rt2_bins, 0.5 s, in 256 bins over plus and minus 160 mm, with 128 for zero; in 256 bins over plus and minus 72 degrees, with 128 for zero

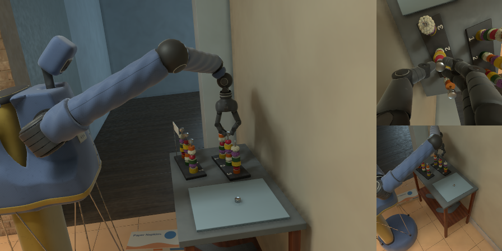R 837 112 201, 0 -1 -100, -96 28 -1, 13, tips 0 -19 177, 15 16 177, -15 17 177. Base. Camera 556 -1371 736, 5 95 -31, 99 -8 -9

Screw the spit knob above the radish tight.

0 126 127 128 129 127 32 255 128 128 128 128 128 128 128 128 128 128 128 128
